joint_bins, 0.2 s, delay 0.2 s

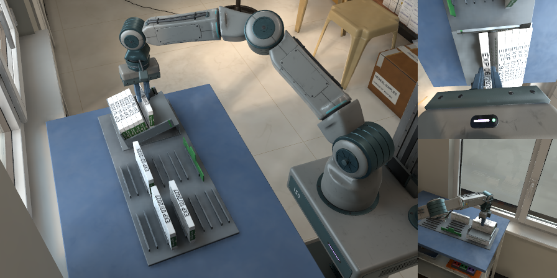R joints -108 -60 -123 61 -48 80 63, 503 -483 129, 0 -1 -100, 100 5 0, 15. Torso joints 524. Base. Camera 648 541 976, -23 -66 -71, -94 34 0

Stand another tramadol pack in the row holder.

128 128 128 127 128 128 128 25 128 128 128 128
